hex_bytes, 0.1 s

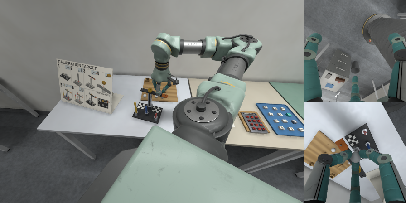R 43 427 454, 0 100 1, -98 0 -22, 18, tips 0 -16 146, 15 9 146, -15 9 146. L -430 217 -139, 0 100 0, 52 0 86, 142, tips 0 82 147, 71 -41 147, -71 -41 147. Base. Head -59 48. Camera 647, 0 75 67, 100 0 0

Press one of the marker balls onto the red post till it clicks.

83F83C8FC8078057F4FAB800800800800800800800800800800800800800800800000800800800800800800800800800800800800800800
